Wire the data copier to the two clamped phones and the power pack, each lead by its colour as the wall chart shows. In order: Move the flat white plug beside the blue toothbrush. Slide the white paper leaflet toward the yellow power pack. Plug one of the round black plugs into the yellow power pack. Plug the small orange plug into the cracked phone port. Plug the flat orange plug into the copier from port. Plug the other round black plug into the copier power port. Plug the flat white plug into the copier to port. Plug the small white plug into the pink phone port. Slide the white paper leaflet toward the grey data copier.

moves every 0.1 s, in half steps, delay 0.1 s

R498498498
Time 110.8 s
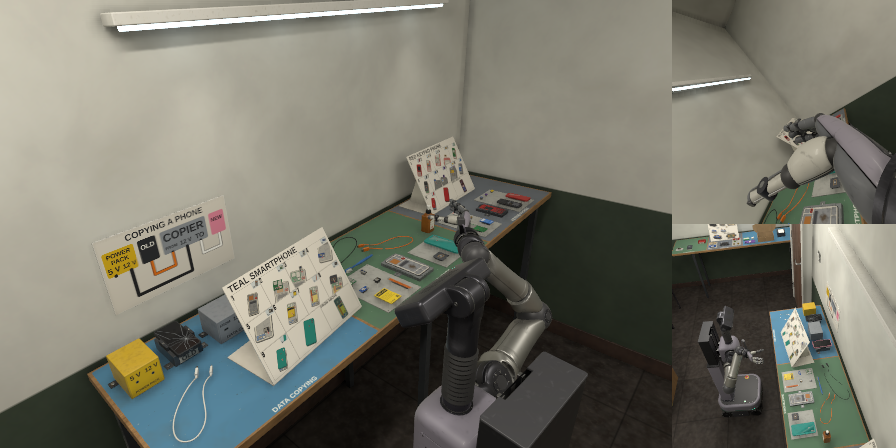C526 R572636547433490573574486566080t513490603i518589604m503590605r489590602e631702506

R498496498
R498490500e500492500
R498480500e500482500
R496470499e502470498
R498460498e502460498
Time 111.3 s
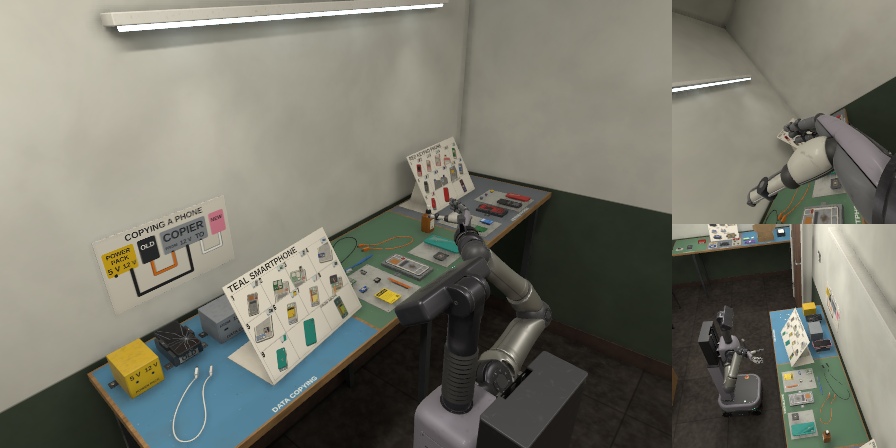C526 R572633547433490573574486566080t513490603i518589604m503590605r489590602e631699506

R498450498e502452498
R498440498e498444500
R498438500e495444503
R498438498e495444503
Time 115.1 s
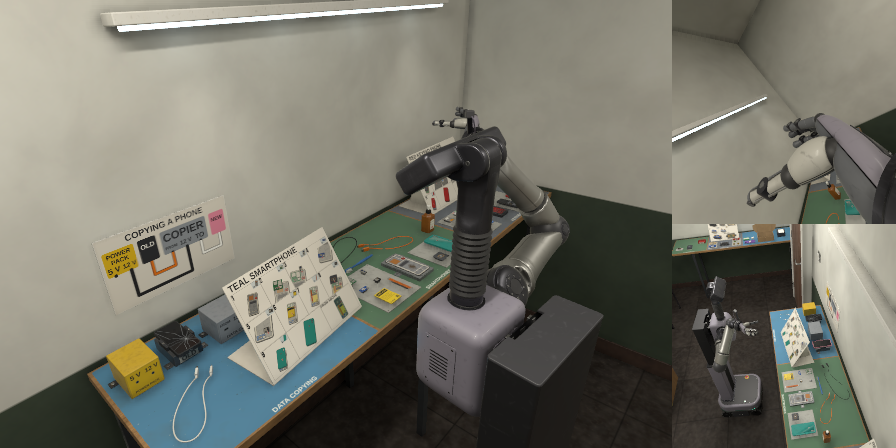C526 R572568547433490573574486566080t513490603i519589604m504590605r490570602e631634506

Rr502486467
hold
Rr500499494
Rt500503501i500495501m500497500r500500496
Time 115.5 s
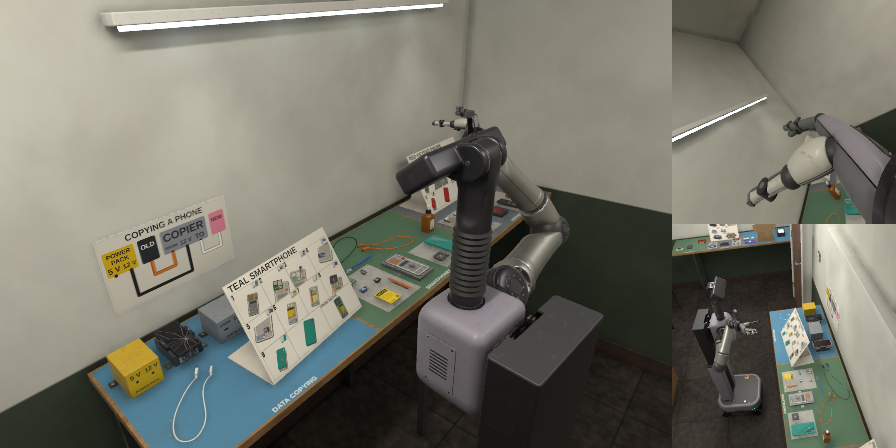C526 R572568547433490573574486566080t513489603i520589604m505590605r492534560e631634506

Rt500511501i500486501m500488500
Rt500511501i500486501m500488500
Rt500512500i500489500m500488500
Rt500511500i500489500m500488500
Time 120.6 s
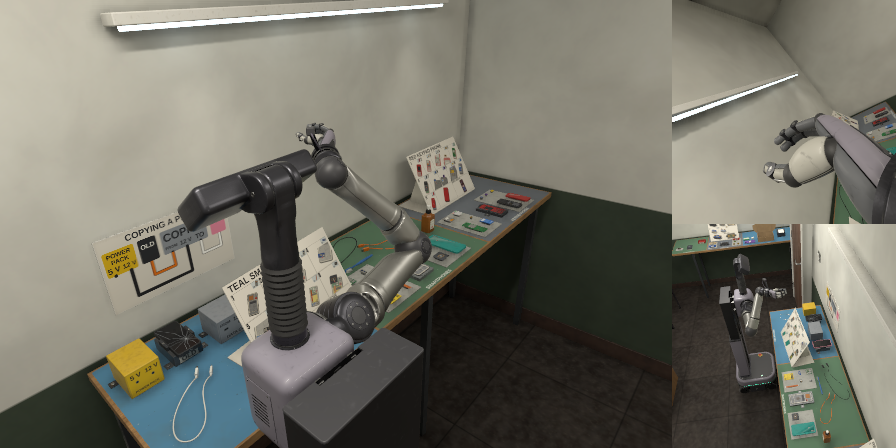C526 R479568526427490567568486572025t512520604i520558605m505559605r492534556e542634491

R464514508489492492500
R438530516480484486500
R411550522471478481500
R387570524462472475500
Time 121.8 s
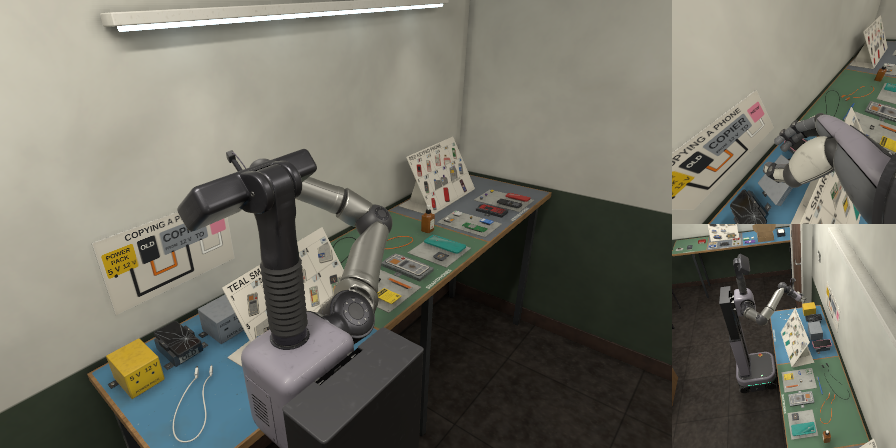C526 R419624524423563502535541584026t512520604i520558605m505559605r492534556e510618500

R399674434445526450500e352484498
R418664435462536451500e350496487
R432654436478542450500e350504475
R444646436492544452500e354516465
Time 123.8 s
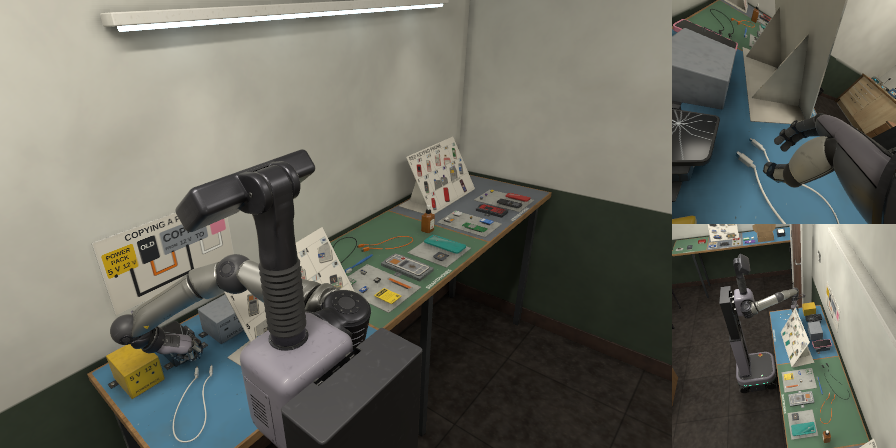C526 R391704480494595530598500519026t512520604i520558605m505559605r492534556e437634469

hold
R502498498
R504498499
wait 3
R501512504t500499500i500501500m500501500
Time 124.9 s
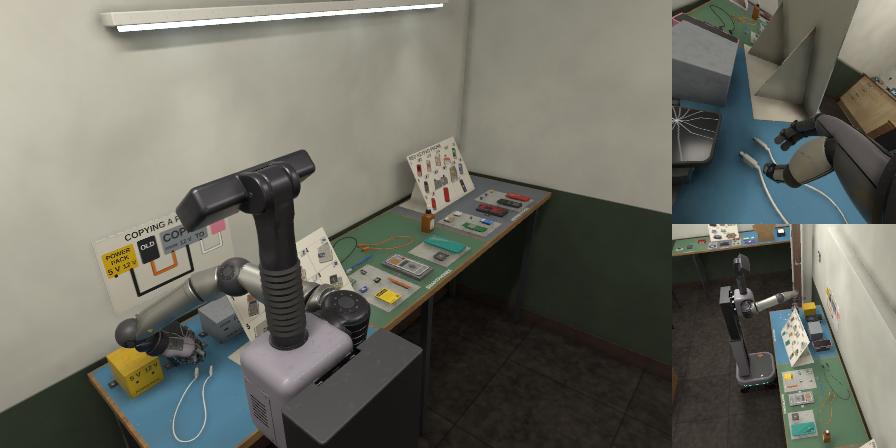C526 R392711483495595530598500518027t512519604i520559605m505560605r492534556e437639470

R506572525
R505558517
R503540509502500502500
R502520502
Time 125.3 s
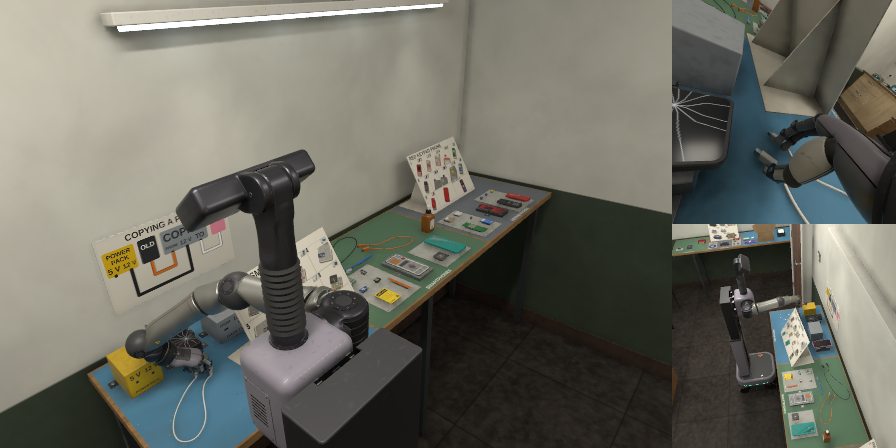C526 R393722487495595530599500517027t512519604i520559605m505560605r492534556e437647469

hold
hold
hold
R500500498
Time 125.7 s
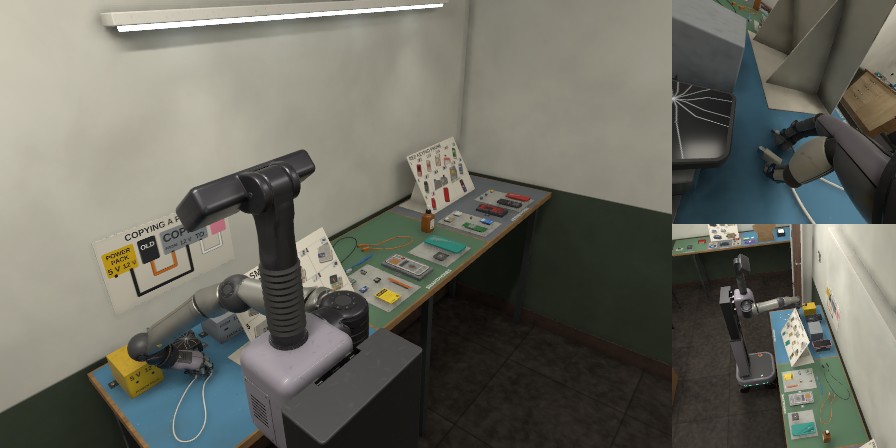C526 R393723487495595531599500517027t512519604i520559605m505560605r492534556e437647469

R500502498
R500504498
R500508498
R500498498
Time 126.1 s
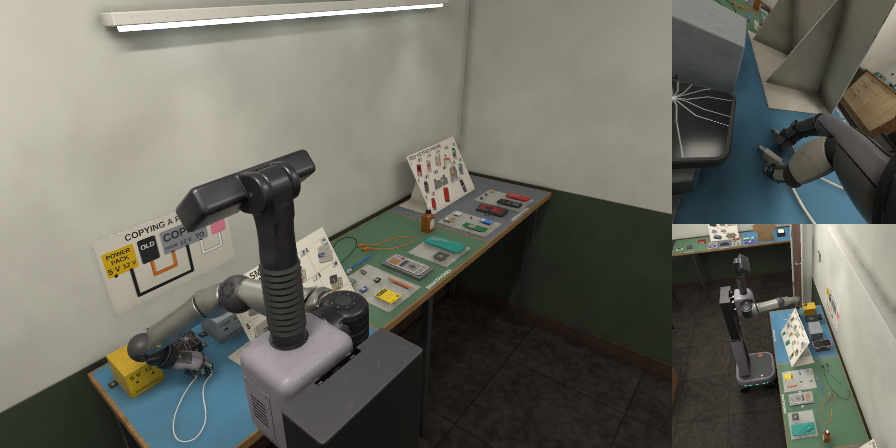C526 R393724487495595531599500517027t512519604i520559605m505559605r492534556e437648469

hold
hold
hold
hold
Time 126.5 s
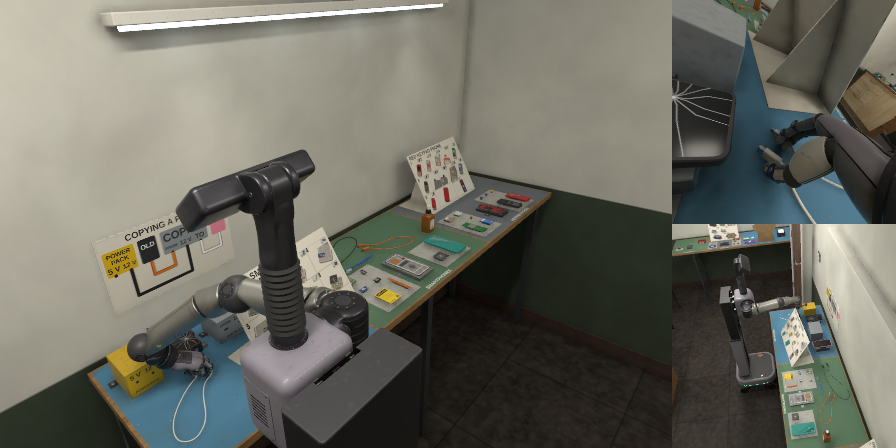C526 R393724487495595531599500517027t512519604i520559605m505560605r492534556e437648469

hold
R496500499t501505500i500495500m500495500
R490500498
Ri500494500m500495500
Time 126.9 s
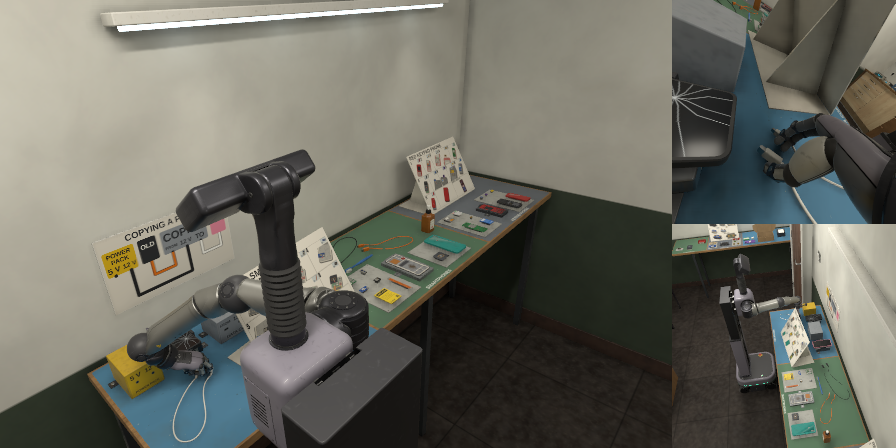C526 R392724487494595531599500517020t513523604i520556606m505556605r492534556e436648468

Rt500503500i500494500m500495500
R500500498t500503500i500494500m500495500
Rt500503500i500494500m500495500
Rt500503500i500494500m500495500
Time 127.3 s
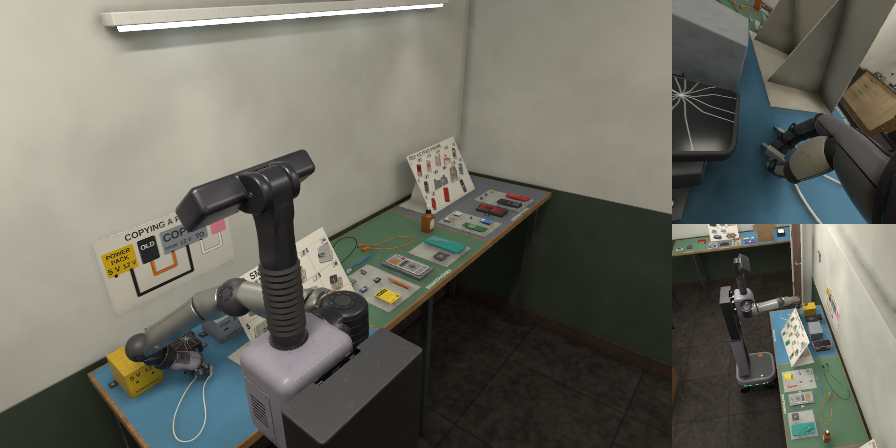C526 R391724487494595531599500517012t513526604i520550606m505551605r492534556e436649467

Rt500504500i500494500m500495500
Rt500504500i500494499m500495500
Rt499500500i500497499m500499500
Rt500505498i499496498m500498498r500500499
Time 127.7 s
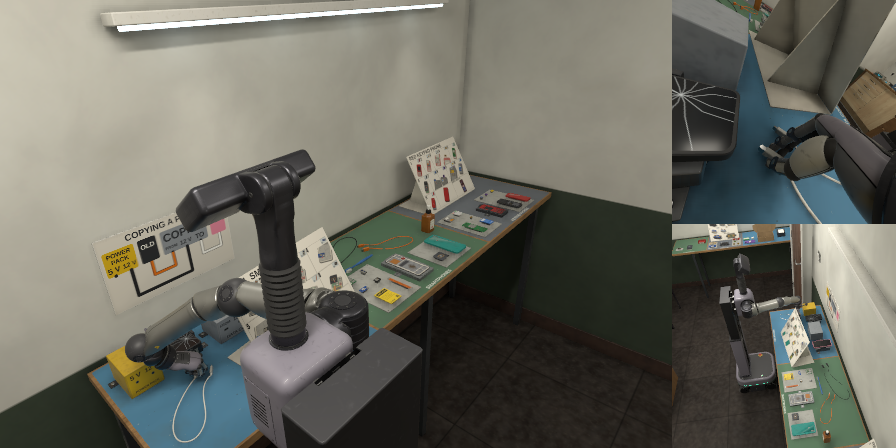C526 R392724487494595531599500517005t513527605i520544606m505546606r492534556e436649467

Rt501510497i498495498m500497498r500500498
Rt502512496r500500497
Ri499494498m500496498
Ri499493497m499494497r500500498
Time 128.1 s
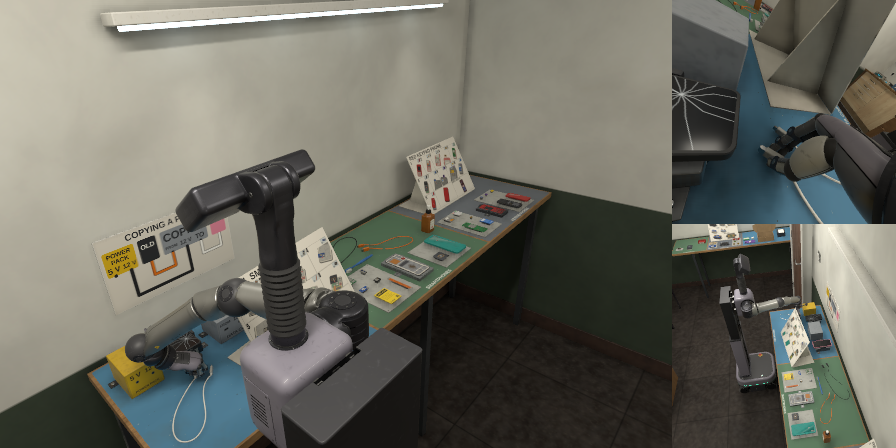C526 R391724487494595531599500517004t513529604i520545606m506547605r492534553e436649467

R500492498t502514495i498490496m499492496r500500498
R500484500r500500498
R500468500t502515495r500500498
R502454498r500500498
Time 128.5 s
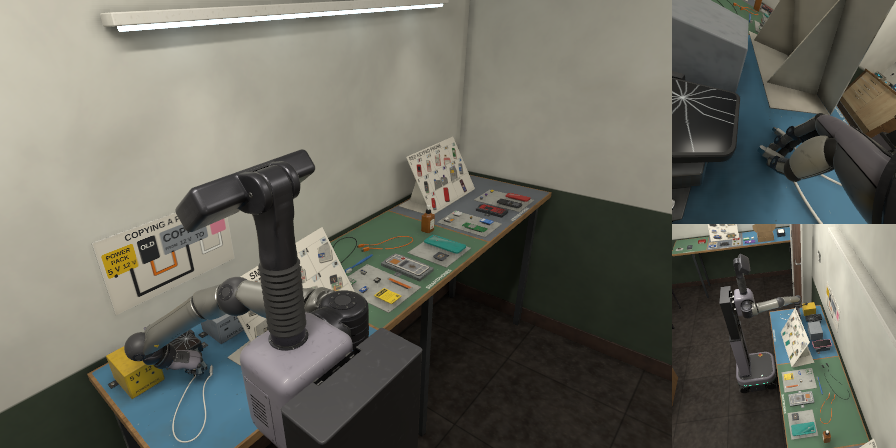C526 R391722487494595531599500517003t513529604i521544606m505546605r492534550e436647468

R502430498500494498500
R503412496501486496500r500501498
R503394496503476492500
R505382495506468491500
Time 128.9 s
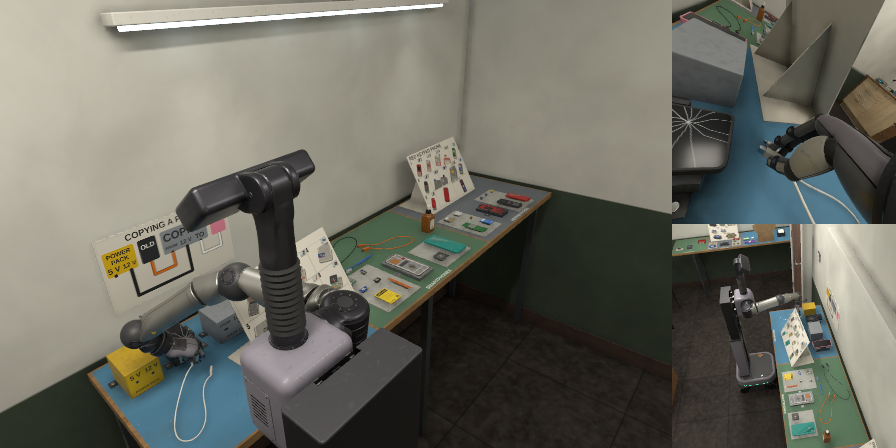C526 R391710487494595531598499522003t513529604i521543606m505546605r492534548e437640470

R507374495506462489500
R507370493506460489500r499501499
R507368495506458489500e531396483
R505366493506456489500e535394473
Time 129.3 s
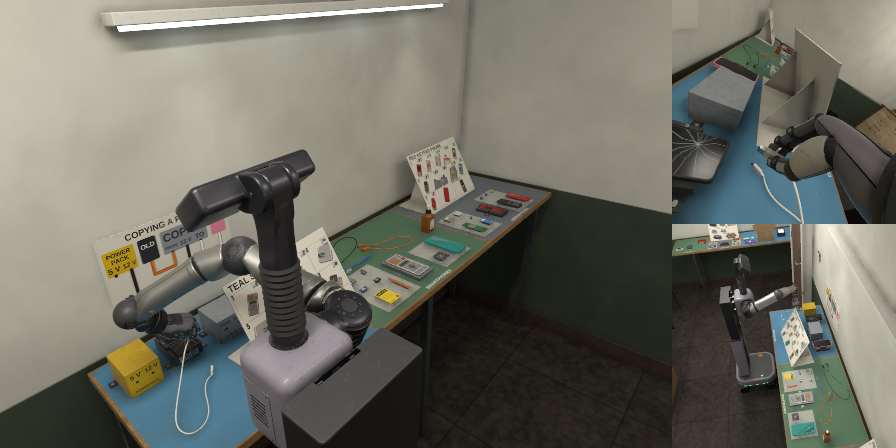C526 R392685486492594533588491547003t513529604i521543606m505546605r491536547e443619471

R505368495508456487500e539394460
R505370495510456488500e545406463
R504376499514452486500e548418468
R504380503520450487500
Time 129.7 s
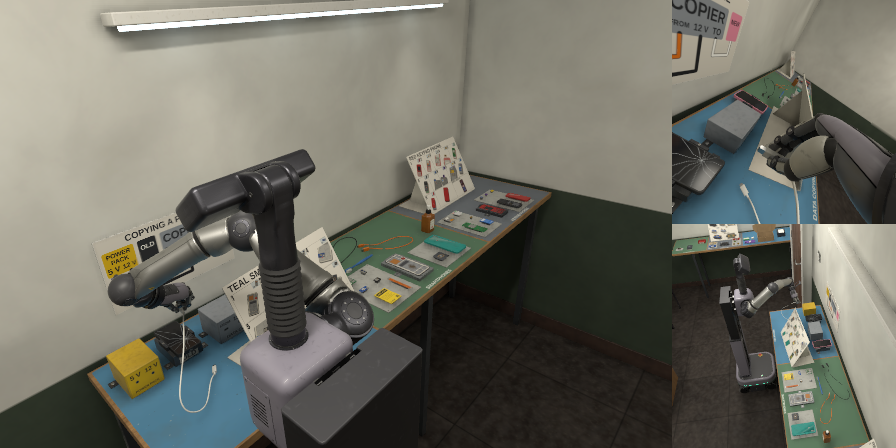C526 R393662486489593536570482569003t513529604i521543606m505546605r491536547e451601464

R503386507527446486500
R501388508531444487500
R501390508533442487500
R500392510534442490500
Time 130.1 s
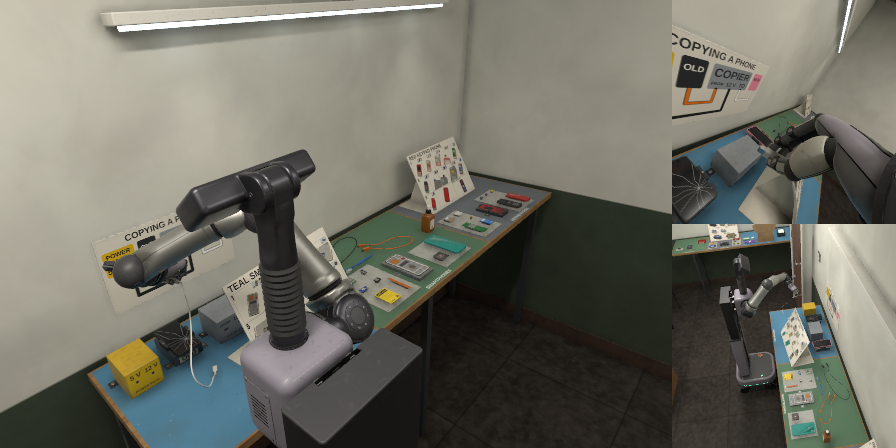C526 R393644487484588545546466582003t513529604i521543606m505546605r491536547e458593462

R500392510534442490500e578458505
R500394512534442490500
R499394516534442490500t503515495r500501500
R498400526536442492500e588484533
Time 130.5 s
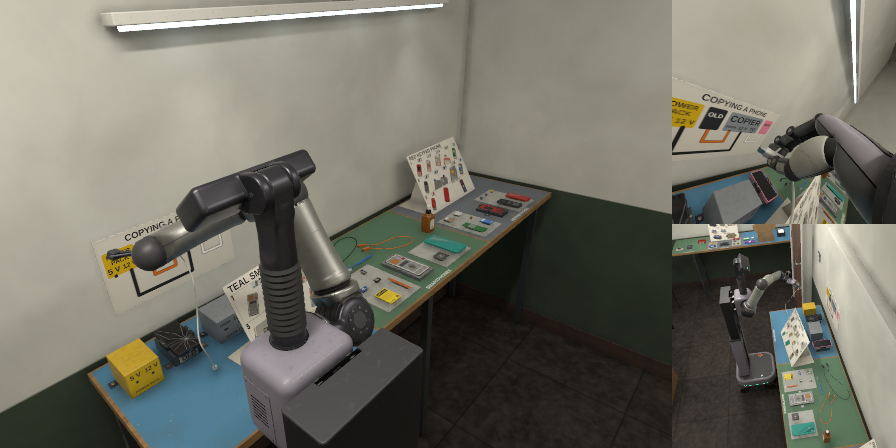C526 R392622490470578555508444583003t513529604i521544606m505546605r491536547e476583462

R491406539537442498500e586502555
R487412555536442504500i496491496m499494497e582516567
R482418570535444510500
R479424580536444512500
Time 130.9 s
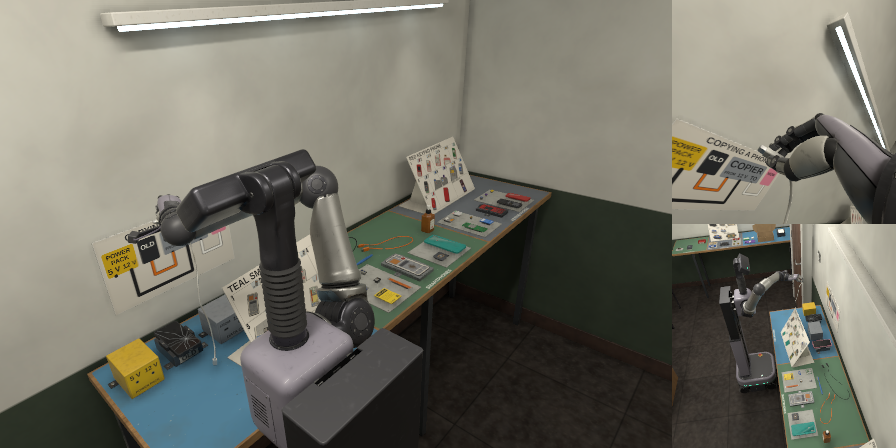C526 R390607498452567557484429569003t513529604i520544606m505546605r491537547e487583470

R479434578532448514500m500494497
R480444570528454513500
R485458552521466510500
R490472535515478507500
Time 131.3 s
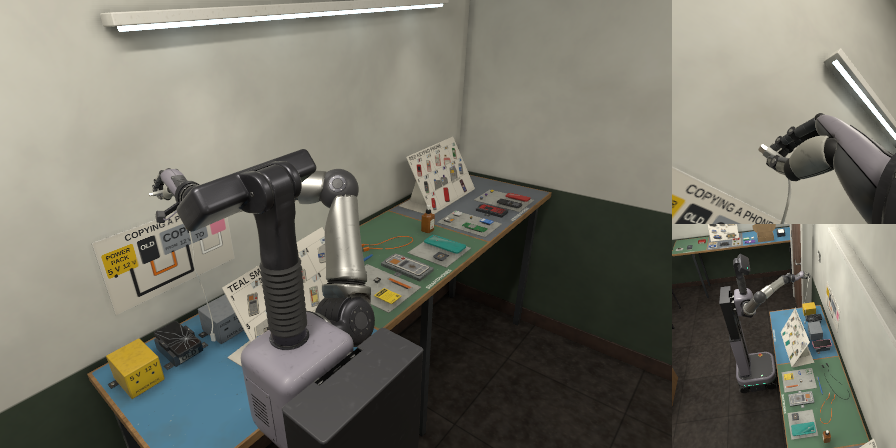C526 R386594512430551550471416545003t513529604i519544606m505545605r491537547e499591482

R493484515508488503500
R495494503504494503500
hold
hold
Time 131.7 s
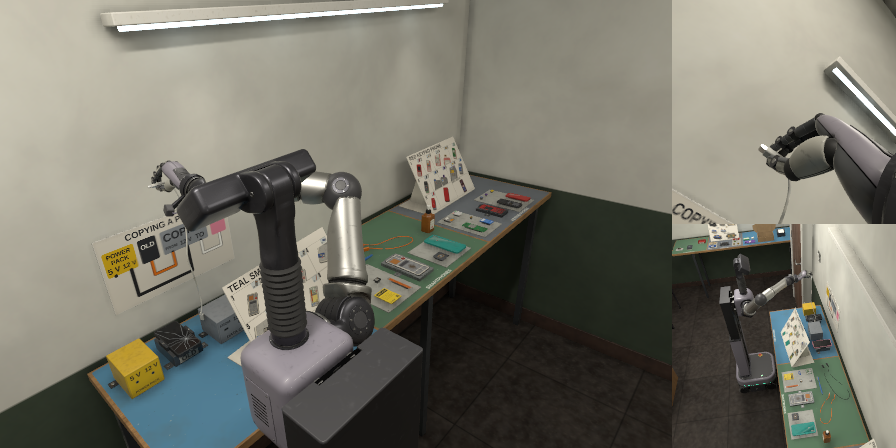C526 R385593514426548547470413540003t513529604i519544606m505545605r491537547e500593484

R500498498
hold
hold
hold
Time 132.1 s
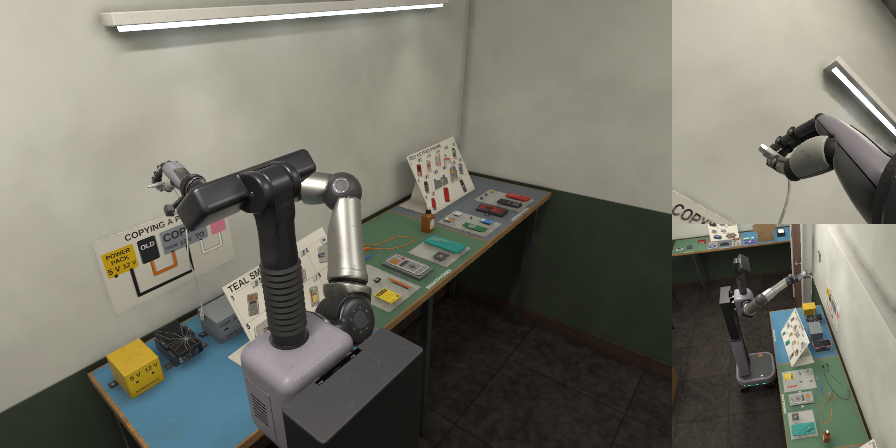C526 R385593514426548547470413540003t514529604i519544606m505545605r491537547e500593484

hold
hold
hold
Rt501515494
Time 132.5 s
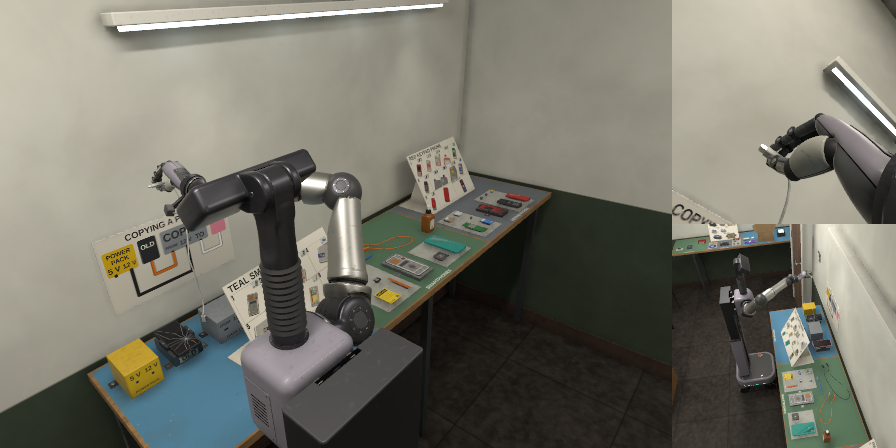C526 R385593514426548547470413540003t514529604i519544606m505545605r491537547e500593484

hold
hold
hold
hold
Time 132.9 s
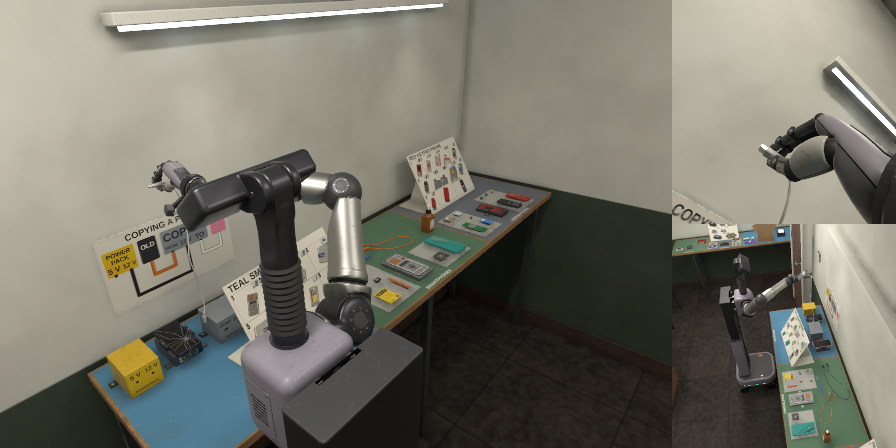C526 R385593514426548547470413540003t513529604i519544606m505545605r491537547e500593484

hold
hold
hold
hold
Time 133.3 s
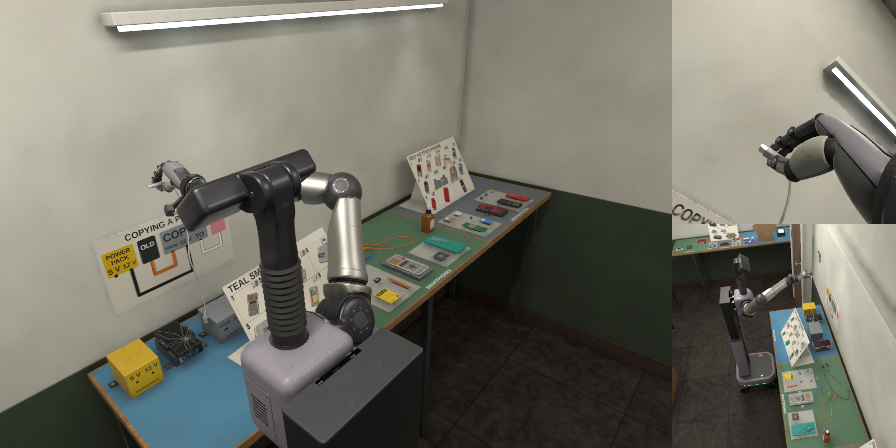C526 R385593514426548547470413540003t513529604i519544606m505545605r491537547e500593484

hold
hold
hold
hold
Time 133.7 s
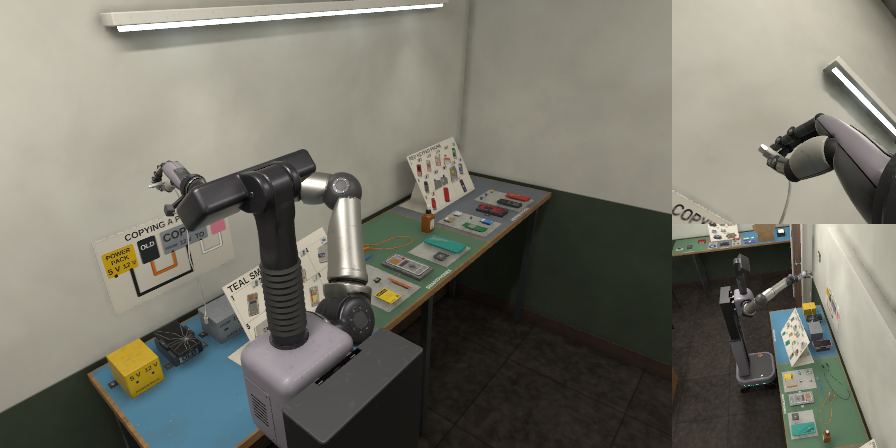C526 R385593514426548547470413540003t513529604i519544606m505545605r491537547e500593484

hold
hold
hold
hold
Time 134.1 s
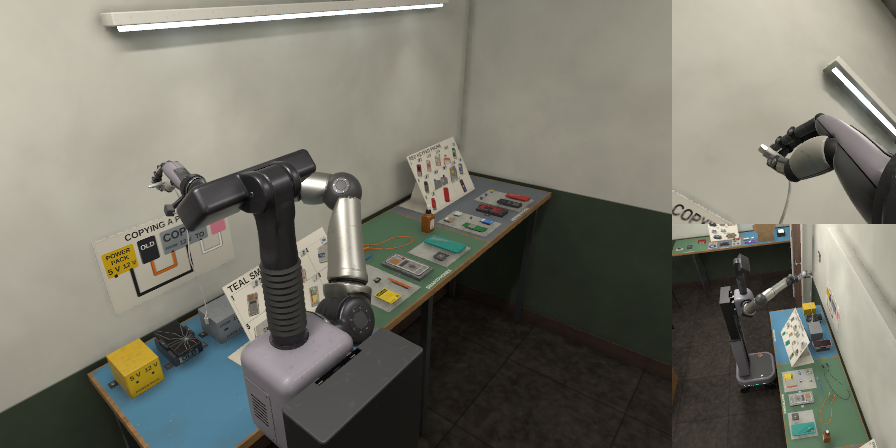C526 R385593514426548547470413540003t513529604i519544606m505545605r491537547e500593484

hold
hold
hold
hold
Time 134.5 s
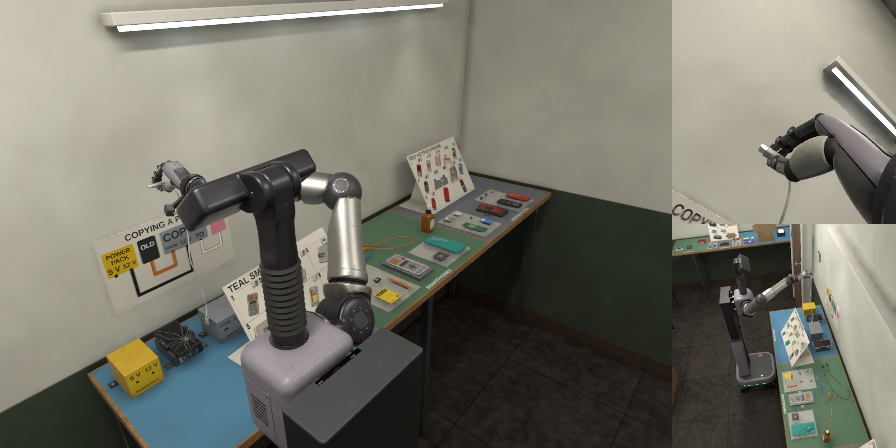C526 R385593514426548547470413540003t513529604i519544606m505545605r491537547e500593484

hold
hold
hold
Rt500515495
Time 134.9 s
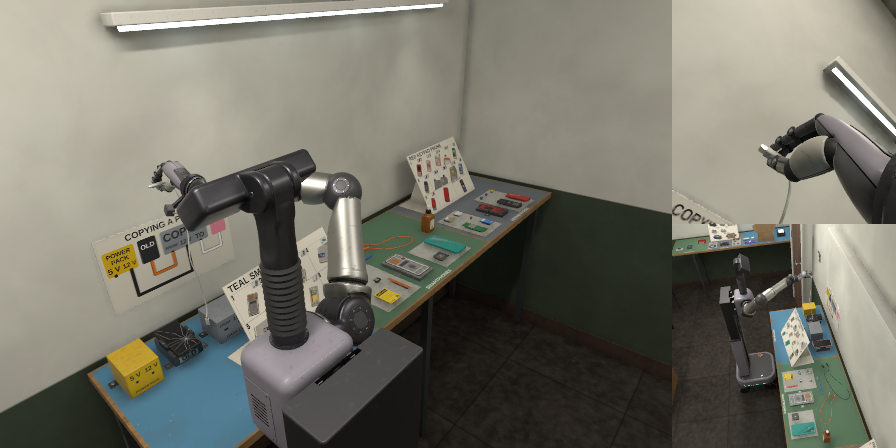C526 R385593514426548547470413540003t513529604i519544606m505545605r491537547e500593484

hold
hold
hold
hold
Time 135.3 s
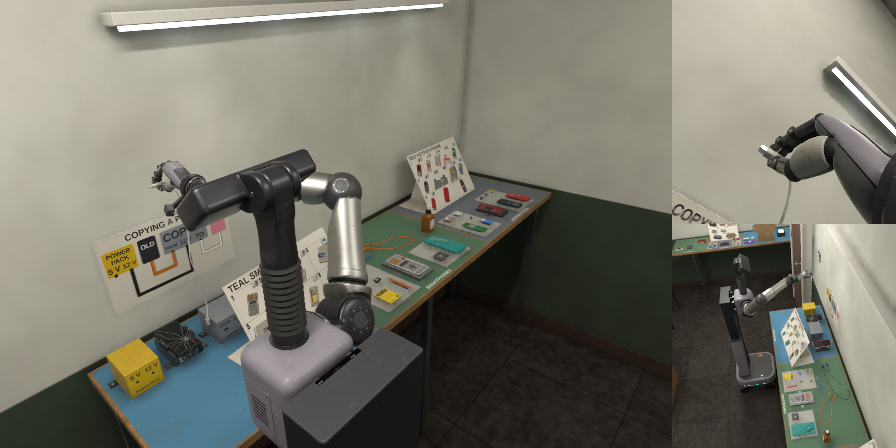C526 R385593514426548547470413540003t512529604i519544606m505545605r491537547e500593484

hold
hold
hold
hold
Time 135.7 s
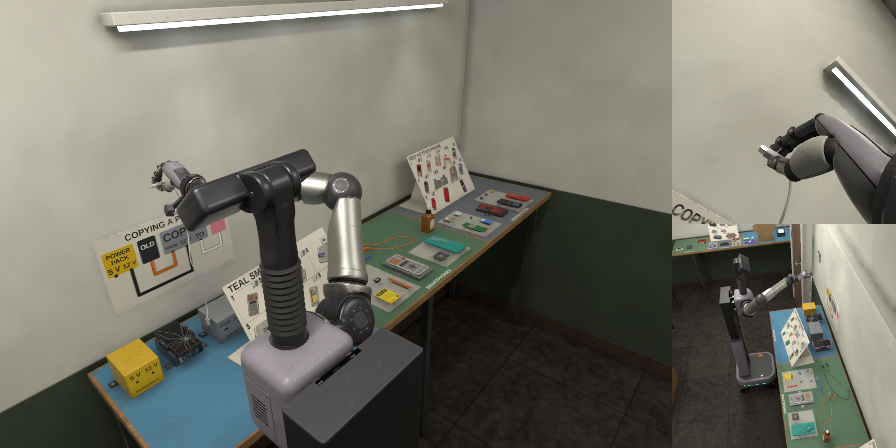C526 R385593514426548547470413540003t512529604i519544606m505545605r491537547e500593484

hold
hold
hold
hold
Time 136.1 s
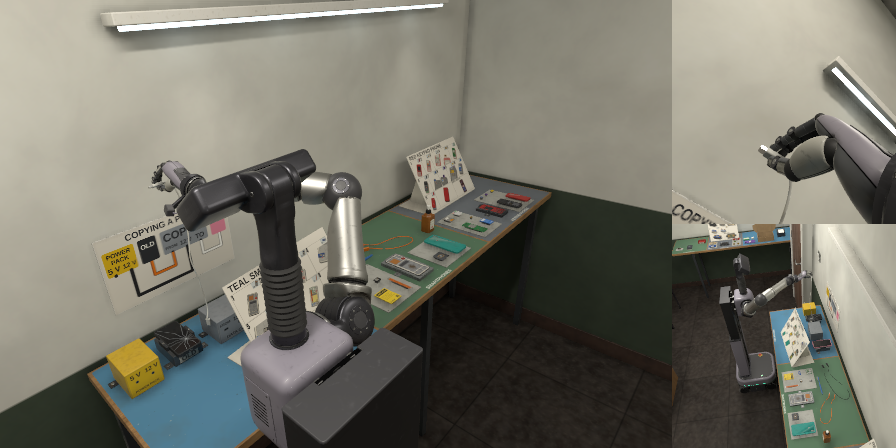C526 R385593514426548547470413540003t512529604i519544606m505545605r491537547e500593484

hold
hold
hold
Rt502515495i499491497
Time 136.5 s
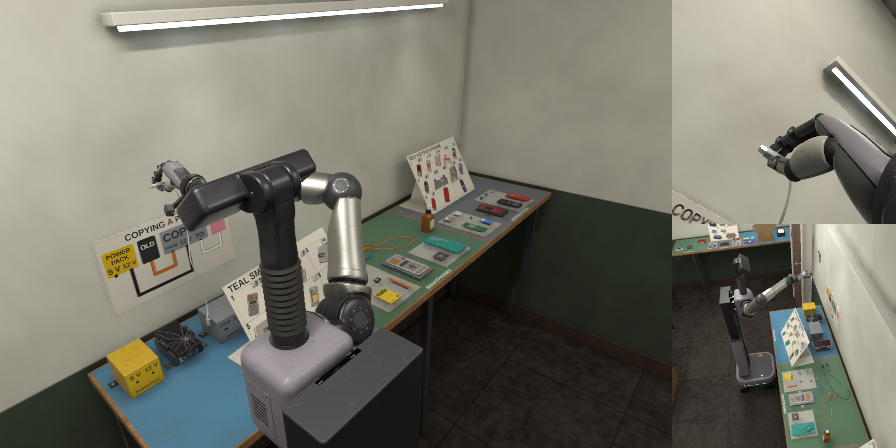C526 R385593514426548547470413540003t512529604i519544606m505545605r491537547e500593484

hold
hold
hold
hold
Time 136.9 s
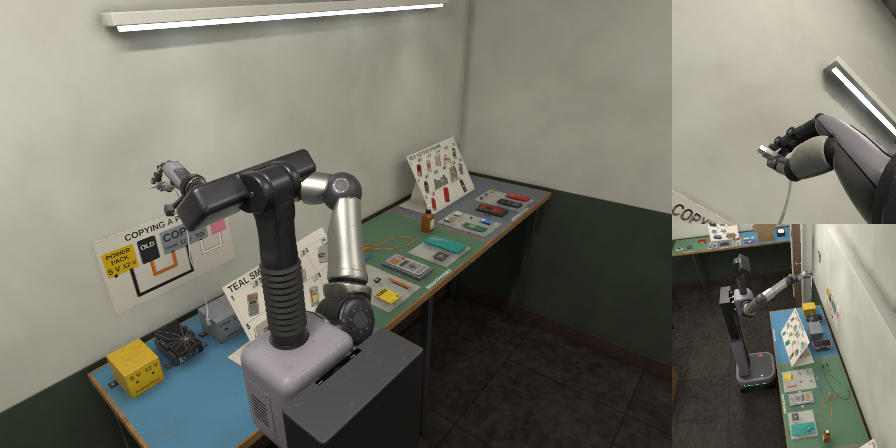C526 R385593514426548547470413540003t512529604i521543606m505546605r491537547e500593484

hold
hold
hold
hold
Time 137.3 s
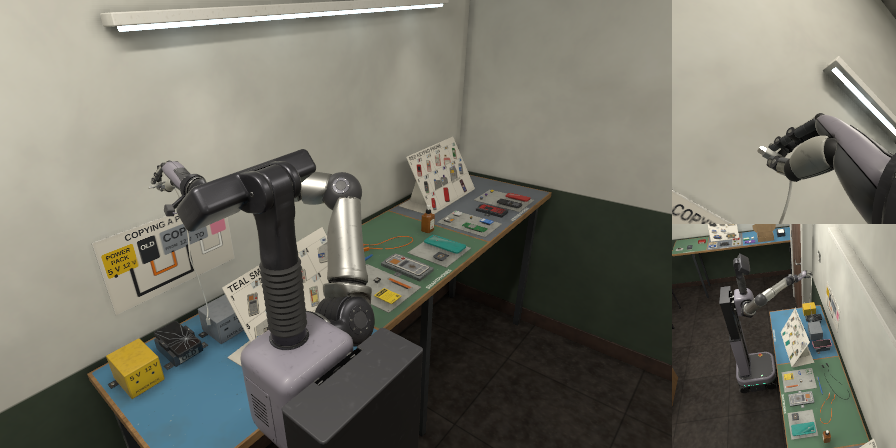C526 R385593514426548547470413540003t512529604i521543606m505546605r491537547e500593484

hold
Rt503516494
hold
hold
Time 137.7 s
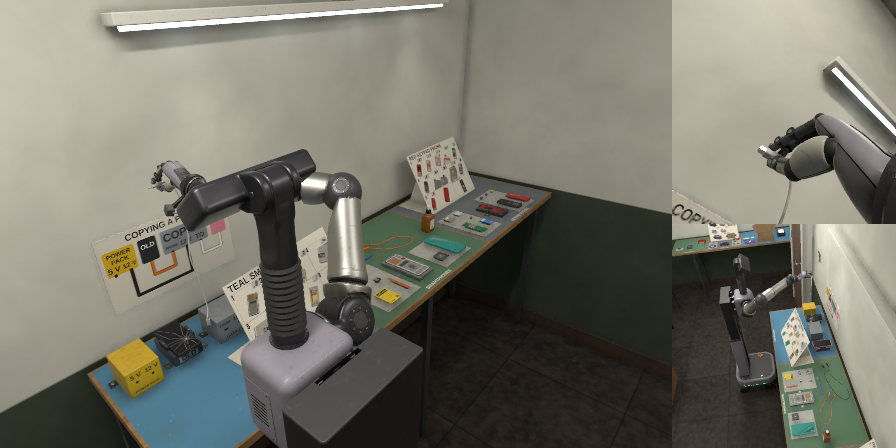C526 R385593514426548547470413540003t513529604i521543606m505546605r491537547e500593484

hold
hold
hold
Ri496491496m500494497
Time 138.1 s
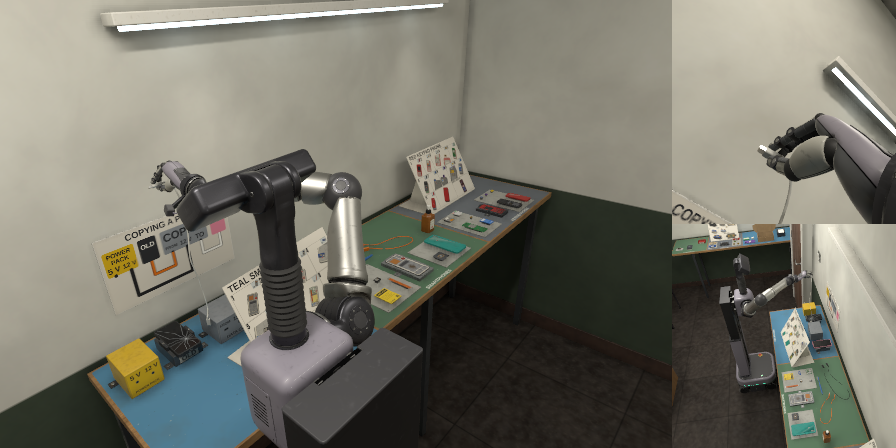C526 R385593514426548547470413540003t513529604i521544606m505546605r491537547e500593484

hold
hold
hold
hold
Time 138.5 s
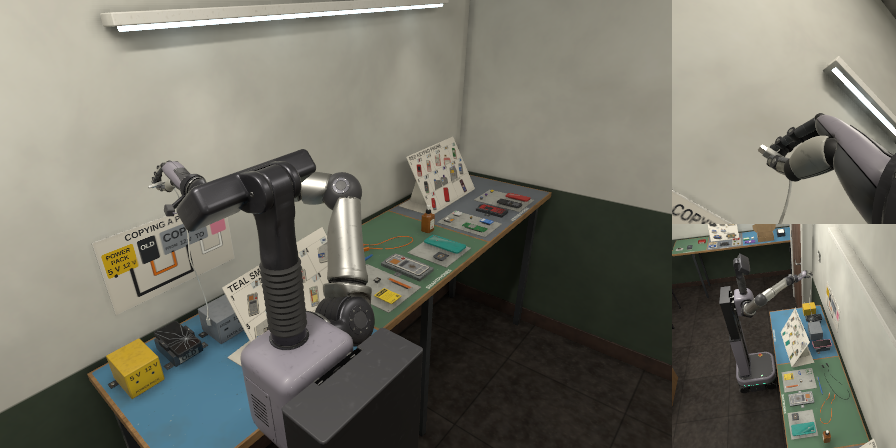C526 R385593514426548547470413540003t513529604i519544606m506546605r491537547e500593484

hold
hold
hold
hold
